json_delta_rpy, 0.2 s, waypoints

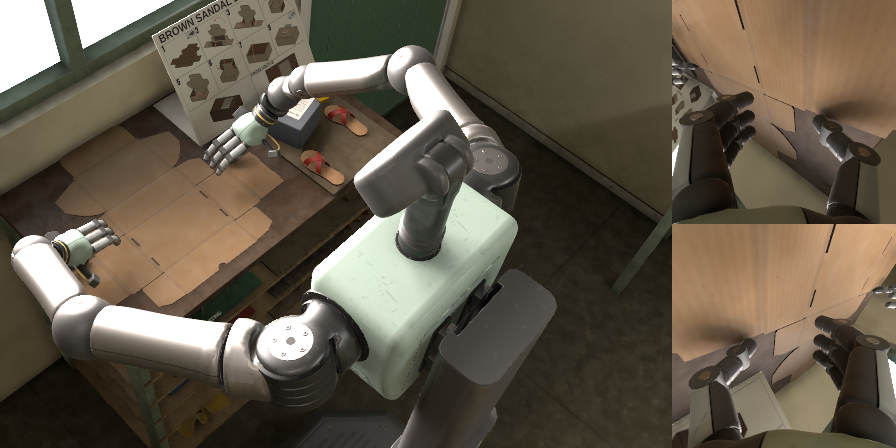R 704 -193 882, 25 62 -74, -16 79 60, 67, tips 0 -42 145, 23 43 147, 0 43 147, -23 43 147. L 715 182 884, 20 -64 -74, 21 77 -61, 68, tips 0 43 145, 23 -42 147, 0 -42 147, -23 -42 147. Base. Camera -224 608 2348, 34 -47 -81, -74 -67 8

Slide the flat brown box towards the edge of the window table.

{"right": {"position": {"x": -26.9, "y": 2.2, "z": -3.0}, "rotation": {"roll": 0.5, "pitch": 0.6, "yaw": 0.5}, "grip": 0.56, "thumb": {"thumb_x": 0.0, "thumb_y": -4.0, "thumb_z": 0.0}, "index": {"index_x": 0.0, "index_y": -0.5, "index_z": 0.2}, "middle": {"middle_x": 0.0, "middle_y": -0.5, "middle_z": 0.2}, "ring": {"ring_x": 0.0, "ring_y": -0.5, "ring_z": 0.2}}, "left": {"position": {"x": -29.6, "y": 1.1, "z": -1.1}, "rotation": {"roll": -0.5, "pitch": 0.6, "yaw": 0.5}, "grip": 0.56, "thumb": {"thumb_x": 0.0, "thumb_y": 1.2, "thumb_z": 0.5}, "index": {"index_x": 0.0, "index_y": -0.3, "index_z": 0.0}, "middle": {"middle_x": 0.0, "middle_y": -0.3, "middle_z": 0.0}, "ring": {"ring_x": 0.0, "ring_y": -0.3, "ring_z": 0.0}}}
